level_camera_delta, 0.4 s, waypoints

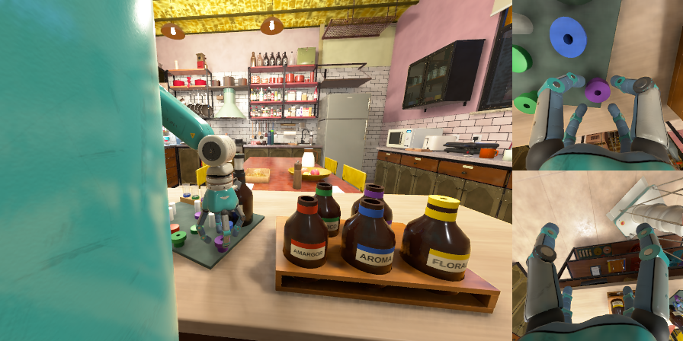R 350 -10 -229, 0 100 0, -51 0 86, 126, tips 0 -73 123, 72 0 123, 0 72 123, -72 0 123. L -85 245 386, 0 100 -1, 92 0 40, 52, tips 0 33 123, 32 0 123, 0 -33 123, -32 0 123. Base. Head 59 12. Camera 294, 0 20 98, 100 0 0

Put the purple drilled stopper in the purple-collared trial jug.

R500500500500500500500t500500500i500500500m500500500r500500500 L499508500500500500501t500500500i500500500m500500500r501500500 B501500500
